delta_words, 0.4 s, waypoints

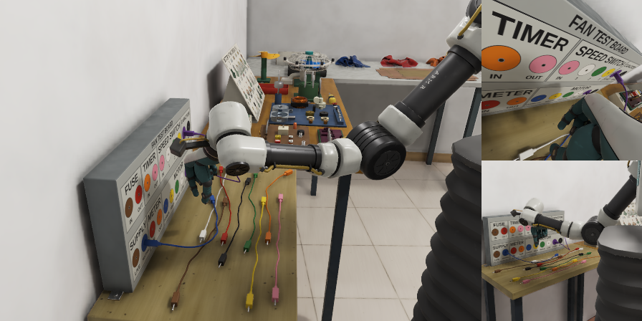R -91 438 767, 1 100 1, -58 0 81, 12, tips 14 28 124, 15 66 126, 6 43 74, -10 40 66, -22 39 60. Base. Camera 532, 0 42 91, 100 0 0

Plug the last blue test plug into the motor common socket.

R right 6 down 4 away 34 tipaway 16 ccw 23 tipright 5 open 1t500500500i500500500m500500500r500500500l500500500 B500500500
